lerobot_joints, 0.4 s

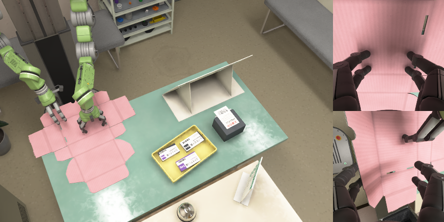R joints -17 -57 67 95 33 -98 49, 389 -86 921, 37 18 -91, 93 -7 36, 111, tips 18 -66 146, 18 61 147, -18 60 147, -18 -62 146. L joints -21 2 33 70 48 -132 -21, 491 42 868, 2 0 -100, -1 100 0, 73, tips 18 44 147, 18 -45 146, -18 -46 147, -18 45 147. Torso joints 770. Base. Camera 1343 -22 2266, -46 26 -85, 46 89 3
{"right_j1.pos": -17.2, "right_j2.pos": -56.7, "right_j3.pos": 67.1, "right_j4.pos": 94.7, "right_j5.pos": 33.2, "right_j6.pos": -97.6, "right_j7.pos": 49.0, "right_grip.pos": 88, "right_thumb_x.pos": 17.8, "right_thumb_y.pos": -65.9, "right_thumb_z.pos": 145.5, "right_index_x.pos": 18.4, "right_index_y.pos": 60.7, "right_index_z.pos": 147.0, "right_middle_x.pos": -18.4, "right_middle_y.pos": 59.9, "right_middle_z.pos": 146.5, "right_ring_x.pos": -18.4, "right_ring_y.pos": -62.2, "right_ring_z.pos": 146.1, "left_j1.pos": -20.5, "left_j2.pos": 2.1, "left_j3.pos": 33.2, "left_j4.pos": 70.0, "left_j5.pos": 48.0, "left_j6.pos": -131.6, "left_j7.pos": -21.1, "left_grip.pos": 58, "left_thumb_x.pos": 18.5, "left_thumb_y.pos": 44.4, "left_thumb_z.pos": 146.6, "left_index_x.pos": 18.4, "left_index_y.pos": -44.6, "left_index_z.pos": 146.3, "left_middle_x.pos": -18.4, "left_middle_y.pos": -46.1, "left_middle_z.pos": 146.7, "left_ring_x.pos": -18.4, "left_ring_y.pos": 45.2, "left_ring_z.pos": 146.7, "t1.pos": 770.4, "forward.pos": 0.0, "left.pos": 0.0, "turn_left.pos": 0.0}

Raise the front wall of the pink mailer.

{"right_j1.pos": -13.5, "right_j2.pos": -44.2, "right_j3.pos": 71.0, "right_j4.pos": 81.8, "right_j5.pos": 37.7, "right_j6.pos": -103.5, "right_j7.pos": 48.7, "right_grip.pos": 77, "right_thumb_x.pos": 19.1, "right_thumb_y.pos": -56.9, "right_thumb_z.pos": 147.5, "right_index_x.pos": 18.4, "right_index_y.pos": 54.7, "right_index_z.pos": 148.0, "right_middle_x.pos": -18.4, "right_middle_y.pos": 52.9, "right_middle_z.pos": 147.6, "right_ring_x.pos": -18.4, "right_ring_y.pos": -52.3, "right_ring_z.pos": 147.4, "left_j1.pos": -20.5, "left_j2.pos": 2.3, "left_j3.pos": 31.6, "left_j4.pos": 69.6, "left_j5.pos": 47.0, "left_j6.pos": -129.9, "left_j7.pos": -22.6, "left_grip.pos": 61, "left_thumb_x.pos": 17.7, "left_thumb_y.pos": 44.5, "left_thumb_z.pos": 146.5, "left_index_x.pos": 18.4, "left_index_y.pos": -47.5, "left_index_z.pos": 147.5, "left_middle_x.pos": -18.4, "left_middle_y.pos": -45.6, "left_middle_z.pos": 146.8, "left_ring_x.pos": -18.4, "left_ring_y.pos": 44.2, "left_ring_z.pos": 147.9, "t1.pos": 769.6, "forward.pos": 0.0, "left.pos": 0.2, "turn_left.pos": 0.0}
